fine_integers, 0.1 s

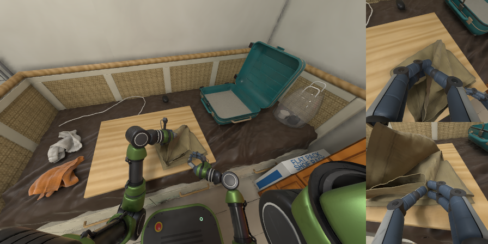R 423 -113 66, 89 26 -38, 27 -96 -3, 0, tips 0 -9 145, 12 9 147, -12 7 146. L 521 1 175, 65 -25 -72, -36 -93 0, 0, tips 0 1 144, 12 1 145, -12 -5 148. Base. Head -8 48. Camera 109 -11 720, 66 -9 -74, -14 -99 0
42336,-11260,6596,-24514,-3091,-16392,0,0,-864,14527,1151,892,14692,-1152,736,14644,52115,148,17522,27437,-5017,11116,0,0,108,14419,1151,55,14513,-1152,-479,14784,0,0,0,-1383,8384

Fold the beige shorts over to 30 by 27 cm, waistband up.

42314,-11269,6601,-24517,-3089,-16386,3257,0,-2728,14521,1151,2597,14634,-1152,2613,14644,52108,148,17541,27433,-5023,11120,0,0,-2515,12618,1152,1982,13338,-1152,2168,13242,19,-13,1,-1372,8385
